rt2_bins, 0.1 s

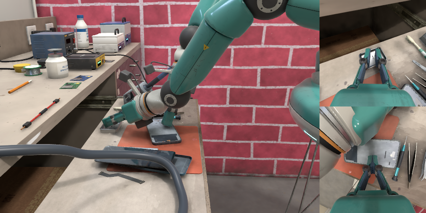R 575 10 27, 28 28 -92, 36 -92 -17, 0. L 735 11 24, 80 -38 -47, -43 -90 -1, 12. Camera 527 762 330, 9 -94 -33, -100 -9 -1

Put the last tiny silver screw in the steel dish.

0 128 128 128 128 128 128 254 128 128 128 128 128 128 210
